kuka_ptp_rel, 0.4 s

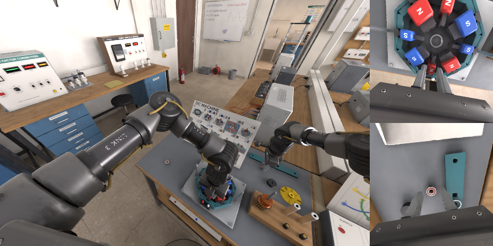R joints 86 30 -122 63 -58 12 -127, 607 -365 30, 0 1 -100, 96 -27 0, 42. L joints 92 -14 -117 99 -63 -2 -3, 376 -56 76, 0 0 -100, -41 -91 0, 24. Torso joints 785. Base. Camera 134 16 690, 75 15 -65, 19 -98 0

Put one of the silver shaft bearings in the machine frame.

R: PTP_REL {A1 -1.15, A2 -0.48, A3 0.08, A4 -0.81, A5 0.68, A6 -0.75, A7 1.05}
R: GRIP(5.2)
L: PTP_REL {A1 5.39, A2 6.63, A3 3.19, A4 5.59, A5 -1.67, A6 3.45, A7 -1.28}
